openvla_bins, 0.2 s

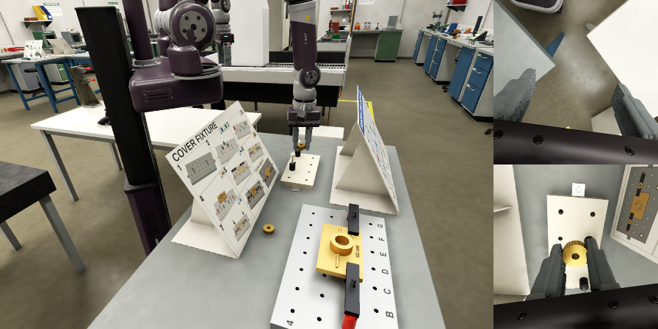R 178 -63 871, 3 86 50, -100 -1 9, 28. L -100 -461 1199, 3 87 49, -35 -45 82, 94. Base. Camera 521, -4 -87 -49

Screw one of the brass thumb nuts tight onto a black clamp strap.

122 145 96 128 128 128 49 128 128 128 128 128 128 255 128 128 128
